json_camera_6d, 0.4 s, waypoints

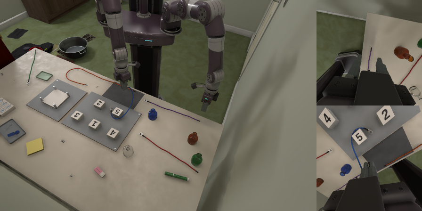R -194 -103 1083, -4 67 74, -61 -61 51, 5. L 264 5 1066, -2 65 76, -47 66 -59, 44. Base. Camera 956, 5 -61 -79
{"right": {"position": [-0.194, -0.103, 1.083], "rotation": [-0.795, 0.428, -0.431, -0.605, -0.608, 0.514], "gripper": 0.005}, "left": {"position": [0.264, 0.005, 1.066], "rotation": [0.885, 0.367, -0.288, -0.465, 0.663, -0.586], "gripper": 0.044}, "base": [0.000, 0.000, 0.000]}

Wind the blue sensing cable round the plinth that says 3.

{"right": {"position": [-0.152, -0.083, 0.990], "rotation": [-0.913, 0.276, -0.299, -0.402, -0.502, 0.765], "gripper": 0.000}, "left": {"position": [0.264, 0.004, 1.066], "rotation": [0.885, 0.366, -0.288, -0.465, 0.663, -0.586], "gripper": 0.044}, "base": [0.000, 0.000, 0.000]}
